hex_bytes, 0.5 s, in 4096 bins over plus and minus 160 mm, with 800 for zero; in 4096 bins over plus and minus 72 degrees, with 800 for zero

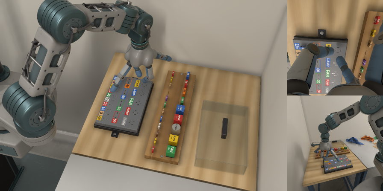R 1 960 937, 5 100 4, 58 0 -81, 14, tips 0 -17 158, 123 0 139, 0 16 157, -124 0 138. Base. Camera 1833, 1 75 66, 100 -1 0

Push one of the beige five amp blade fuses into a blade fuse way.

BA8A6C8BF7B07FFCA7E8C800800800800800800800800800800800800800800800
